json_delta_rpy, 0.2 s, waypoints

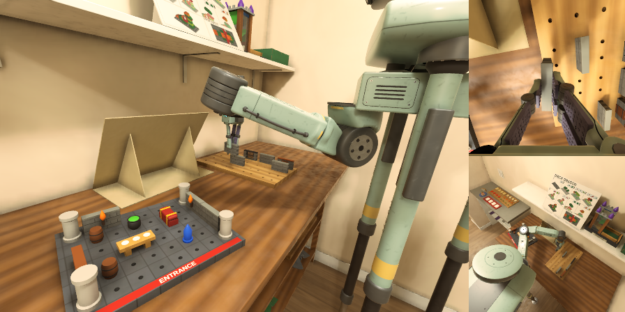R 653 -156 138, 1 0 -100, -34 -94 0, 14. Base. Camera 254 662 355, 41 -87 -28, -90 -44 6

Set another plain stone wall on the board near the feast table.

{"arm": {"position": {"x": -17.7, "y": 47.8, "z": 10.0}, "rotation": {"roll": 0.1, "pitch": 0.7, "yaw": -8.0}, "grip": 0.00}, "base": {"forward": 0.0, "left": -0.2, "turn_left": 0.0}}
